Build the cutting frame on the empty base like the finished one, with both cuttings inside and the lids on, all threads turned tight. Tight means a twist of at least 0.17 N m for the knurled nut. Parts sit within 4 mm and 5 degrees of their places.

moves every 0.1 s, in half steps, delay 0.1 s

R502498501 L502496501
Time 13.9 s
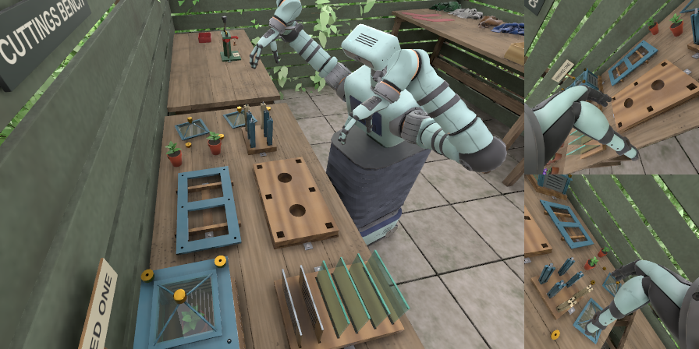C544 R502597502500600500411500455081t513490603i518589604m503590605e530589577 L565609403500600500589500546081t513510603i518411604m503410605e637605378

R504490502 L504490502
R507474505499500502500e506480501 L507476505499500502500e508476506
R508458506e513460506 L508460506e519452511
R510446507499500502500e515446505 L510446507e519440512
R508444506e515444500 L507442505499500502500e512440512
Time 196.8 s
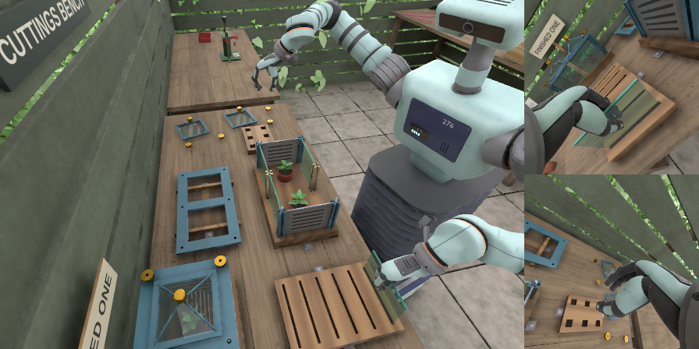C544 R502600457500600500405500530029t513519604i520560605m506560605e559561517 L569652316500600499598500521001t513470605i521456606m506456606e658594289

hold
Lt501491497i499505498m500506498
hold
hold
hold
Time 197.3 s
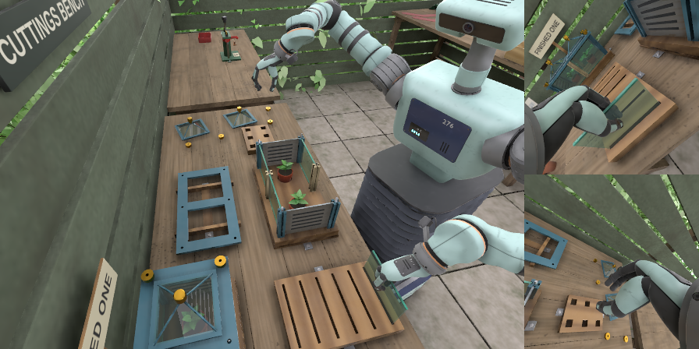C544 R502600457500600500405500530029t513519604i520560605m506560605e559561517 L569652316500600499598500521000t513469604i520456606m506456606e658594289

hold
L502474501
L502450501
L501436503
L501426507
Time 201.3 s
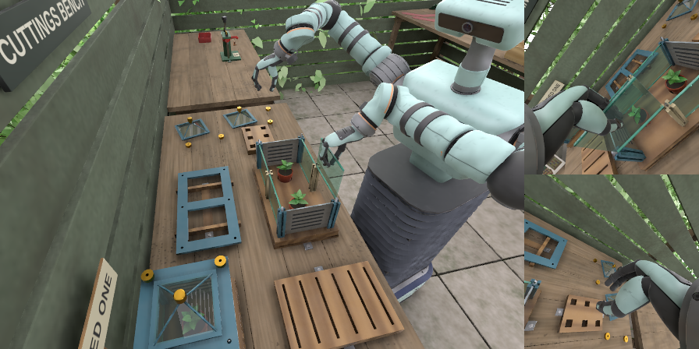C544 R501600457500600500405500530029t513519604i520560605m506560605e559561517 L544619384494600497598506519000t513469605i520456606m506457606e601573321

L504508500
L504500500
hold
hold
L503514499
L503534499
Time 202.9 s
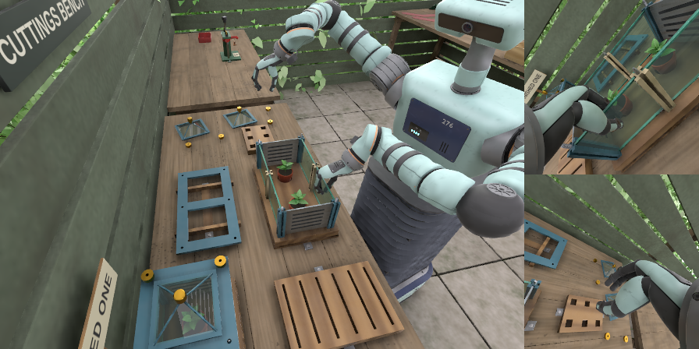C544 R501600458500600500405500530029t513519604i520560605m506560605e559561517 L544645383494600497598506519000t513469605i520456606m506457606e597590320

hold
Lt500496499i500502499m499503499
L503496499t500501500i500501500m500501500
L503492499i500499500m500499500
L503488499t500501500i500498500m500498500
L504468500t500502499i499498499m500497499
L504444500500498500500t500502500i501493501m500497500
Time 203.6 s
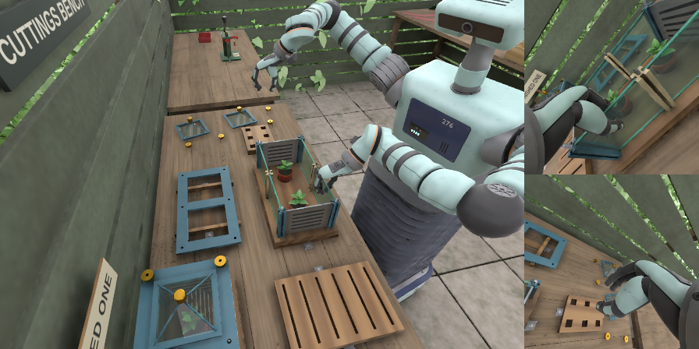C544 R501600457500600500405500530029t513519604i520560605m506560605e559561517 L544643383494600497598506519003t513471605i520456606m506455606e597587320

L507422494500492500500t500507500i500489499m500491500
L512412483500484500500t500506500i500489499
L528422460501476498500t500502500i500493499
L547438433501470498500i500497499m499498499
L556452417501468498500e561454459
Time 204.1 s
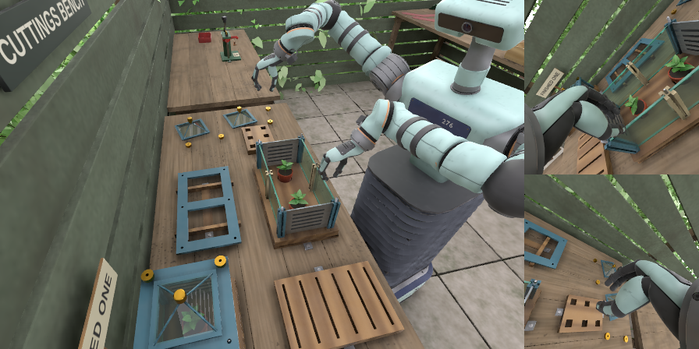C544 R501600458500600500405500530029t513519604i520560605m506560605e559561517 L548624377495600497594506533018t513477605i520446606m506446606e605570317

L558460412502466496500e567464455
L558462412502466496500e572466459
L557462414501468498500e578470462
L557464414501468498500e581478463
L558462412502466496500
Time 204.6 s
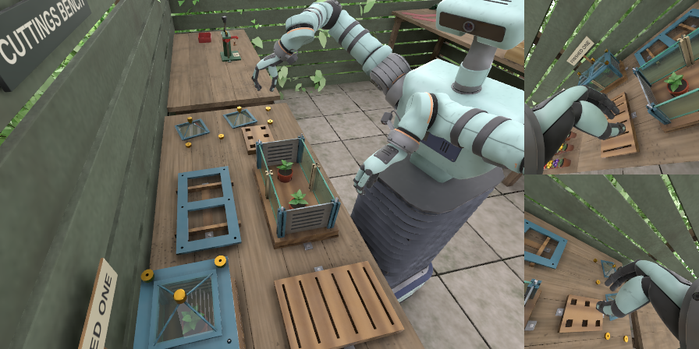C544 R502600458500600500405500530029t513519604i520560605m506560605e559560517 L565612351497600498578504563017t513476605i520446605m505446605e627561305

L559462410502466496500
L558464412501468498500
L555466419501470498500
L549468427501472498500
L540474439499478497500
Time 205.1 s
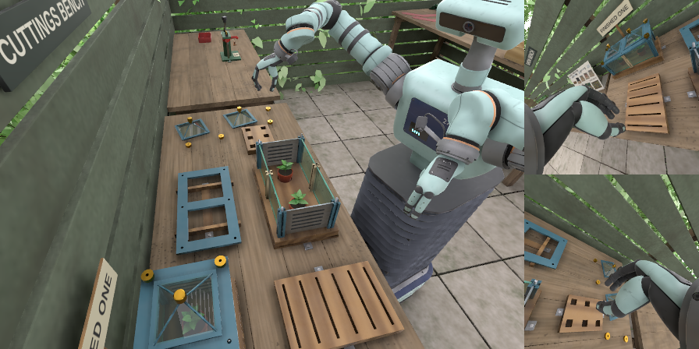C544 R502600457500600500405500530029t513519604i520560605m506560605e559560517 L578603330498600500559501581017t513476605i520446605m505446605e650559299

L532480451499482497500
L523484466501486498500
L516490479500492500500
L507494488498496499500
L503496497
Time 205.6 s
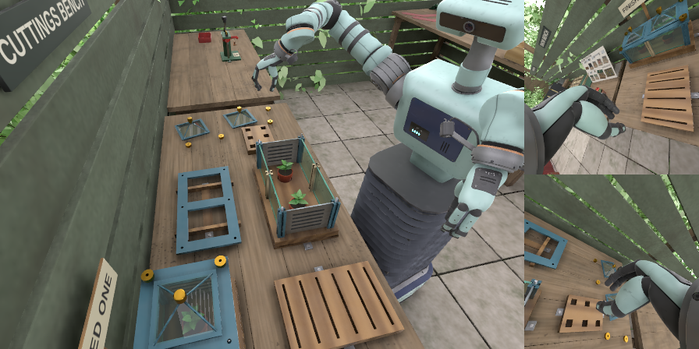C544 R502600457500600500405500530029t513519604i520560605m506560605e559560517 L585599320499600500548500588017t513476605i520446605m505446605e658560298

hold
hold
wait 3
L501498503
hold
hold
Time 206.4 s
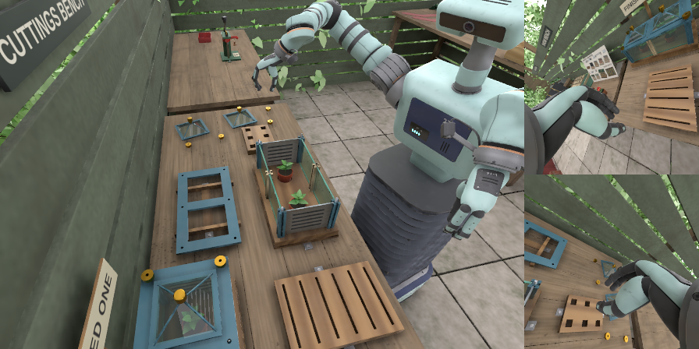C544 R502600457500600500405500530029t513519604i520560605m506560605e559560517 L585599320500600500547500588017t513476605i520446605m505446605e657560298

hold
B504499504
B514495516
B529490532
B541486546
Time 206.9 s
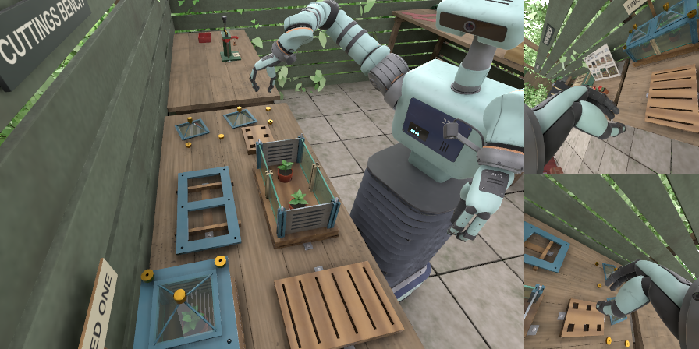C544 R496598449499600500403499525029t513519604i520560605m506560605e548560511 L586599317499600499543501590017t513476605i520446605m505446605e657560298

B549484554
B551483556
B546485551
B536488541
B523492527
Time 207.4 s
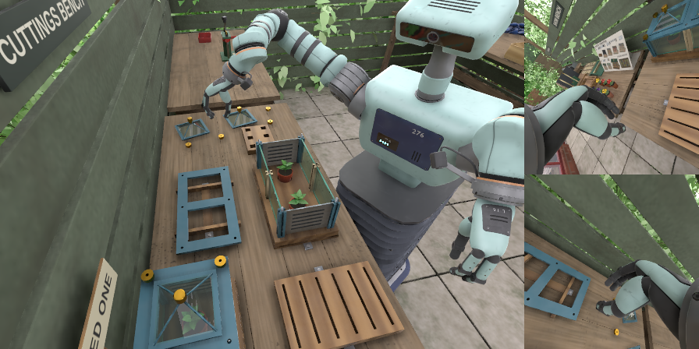C544 R464600410500600500400500505029t513519604i520560605m506560605e508560485 L579600298501600500524500597017t513476605i520446605m505446605e656560296

B509497511
hold
hold
hold
hold
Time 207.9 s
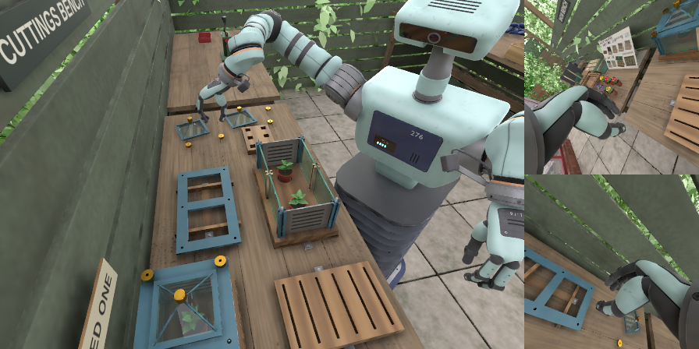C544 R465599410499600500400499504029t513519604i520560605m506560605e504560482 L581599299500600499523501597017t513476605i520446605m505446605e656560296

L495500496
hold
hold
hold
hold
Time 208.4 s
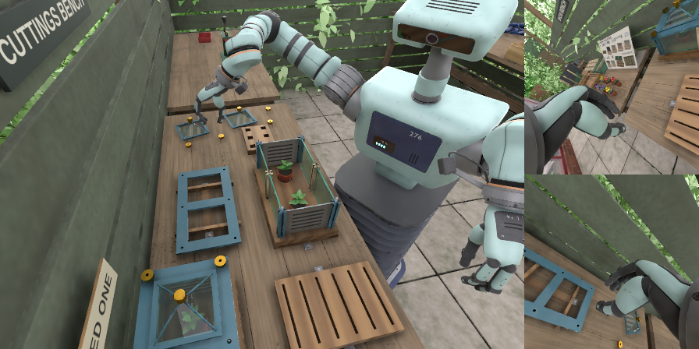C544 R464600409500600500400500504029t513519604i520560605m506560605e504560482 L580599298500600500523500597017t513476605i520446605m505446605e656560296

R491508481500514500500t500497500i500503500m500503500
R479520463500528500500t500491500i500509500m500509500
R477526453500536500500t500489500i500511500m500511500
R477526453500538500500t500491500
R480530456499538502500
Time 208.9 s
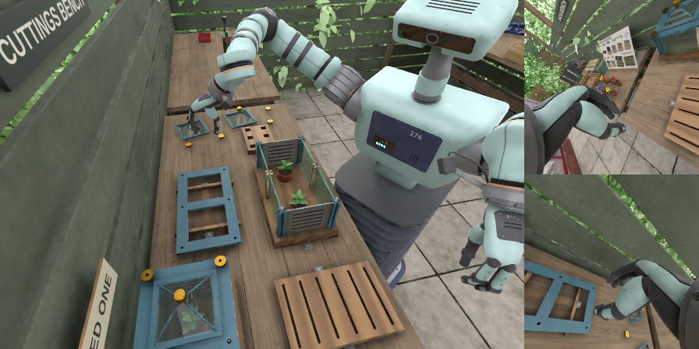C544 R459605399501600500404500529049t513509604i520570605m506571605e500555466 L580599298500600500523500597017t513476605i520446605m505446605e656560296

R482534462499538502500
R485542469499536502500
R486550477499536502500
R490554483500538500500
R493556486500538500500
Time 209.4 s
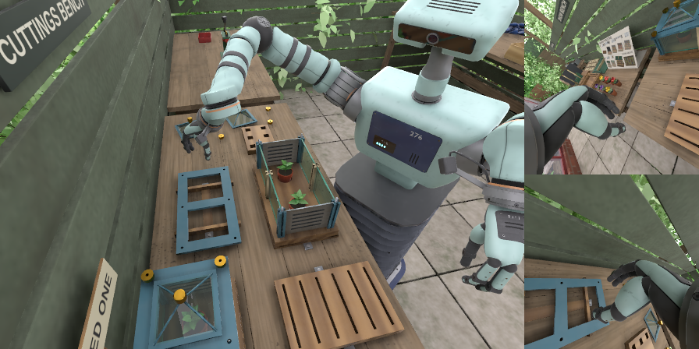C544 R454619391500600500421500562052t513507604i520571605m506572605e495558446 L580599298500600500523500597017t513476605i520446605m505446605e656560296

R496558489499538502500
R497558492499536502500
R497558497500536500500
R498558499498538499500
R500558500497538501500
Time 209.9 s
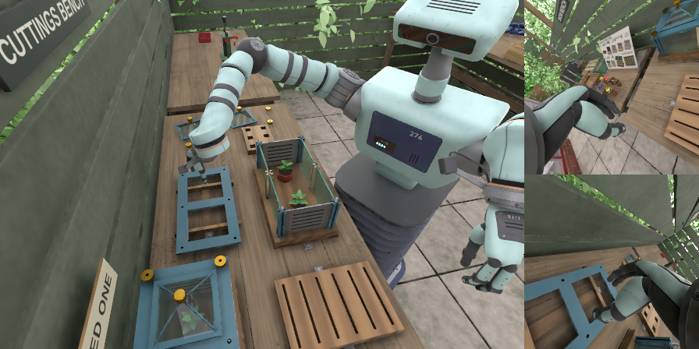C544 R453636389500600500449500586052t513507604i520571605m506572605e492568434 L580599298500600500523500597017t513476605i520446605m505446605e656560296

R502558501499538502500
R502554501500534500500
R502548501500530500500
R501534503500520500500
R501522503500512500500
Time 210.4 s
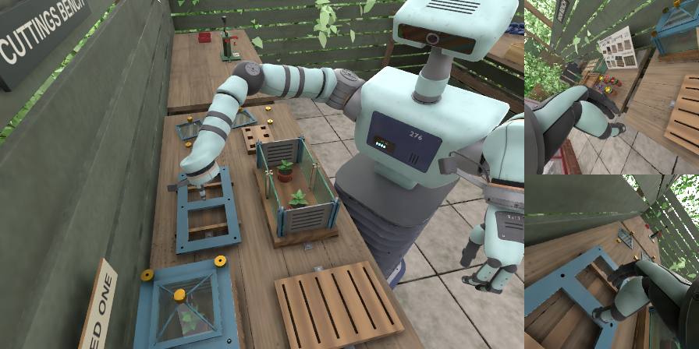C544 R453651388500600500477500597052t513507604i520571605m506572605e490579427 L580599298500600500523500597017t513476605i520446605m505446605e656560296

hold
R504500502
hold
hold
R499510502
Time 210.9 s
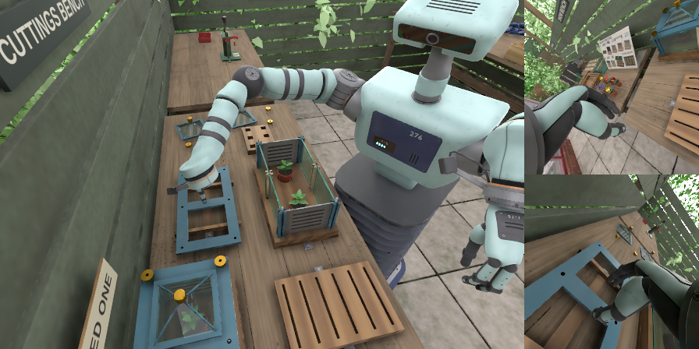C544 R453652388500600500479500598052t513507604i520571605m506572605e490580426 L580599298500600500523500597017t513476605i520446605m505446605e656560296

R498524504497500501500t500504500i500497500m500497500
R501538503t500505500i500495500m500495500
R503544503t500505500m500495500
R501540503t500505500i500498500m500498500
R502532501t500501500i500499500m500499500
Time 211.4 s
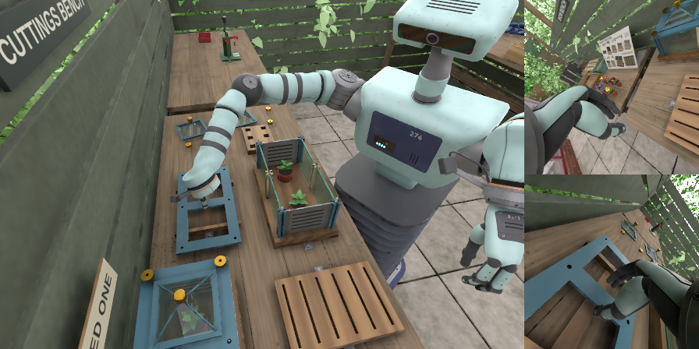C544 R453664388500600500479500598041t513513605i520567605m506567605e489587425 L580599298500600500523500597017t513476605i520446605m505446605e656560296

R502516501t500504500i500497500m500497500
Rt500499500i500499500m500499500
Rt500499500
Rt500502500i500497500m500497500
Rt500506500i500495500m500495500
Rt500505500i500495500m500495500
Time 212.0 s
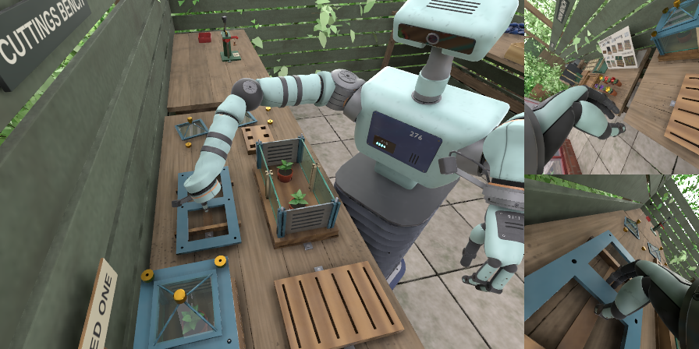C544 R453665388500600499479501598035t513515605i520563605m506563605e489589425 L580599298500600500523500597017t513476605i520446605m505446605e656560296

Rt500504500i500495500m500495500
Rt500504500i500499500m500495500
Rt500501500i500499500m500499500
Rt500507499i500497499m500498499
Rt501513497i499493499m500495498
Rt501517495i499492498m499493497
Rm499493497
Rt501516496i499490498m499491497
hold
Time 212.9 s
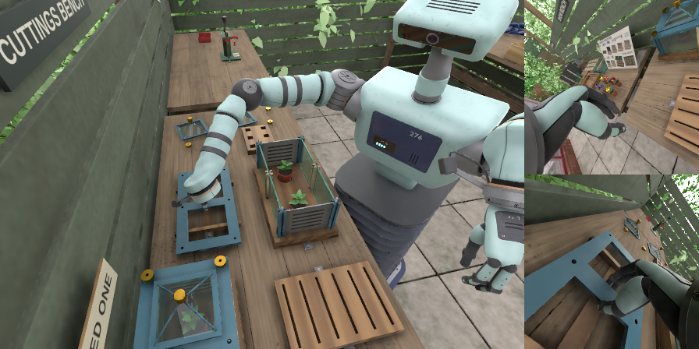C544 R453665388500600499479500598027t513519604i520559605m505559605e489589425 L580599298500600500523500597017t513476605i520446605m505446605e656560296

hold
R503474503m500492498
R504450502
R508428501
R515414505
R527406507
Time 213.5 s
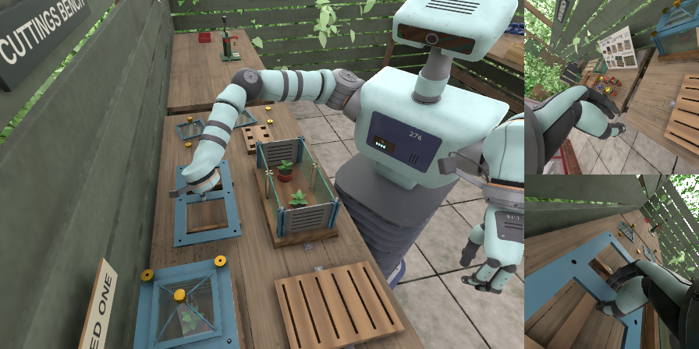C544 R455649389499600499479501598027t513519604i519559606m505559605e490579428 L580599298500600500523500597017t513476605i520446605m505446605e656560296

R540404509
R555412509
R570422511
R581436513
R592448514
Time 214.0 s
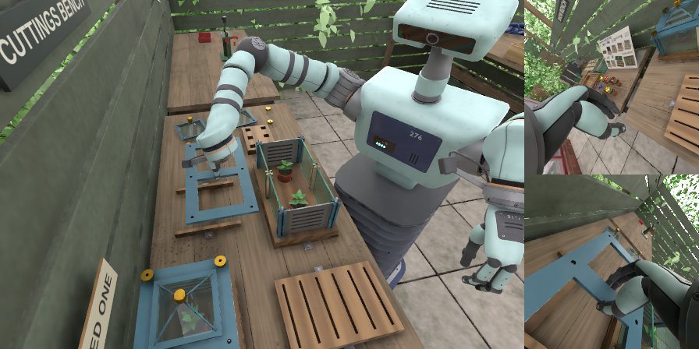C544 R470629391499600499479501598027t513519604i519559606m505559605e494562436 L580599298500600500523500597017t513476605i520446605m505446605e656560296

R598462514e508478521
R600472515e504488515
R600478515
R602480516
R604482517
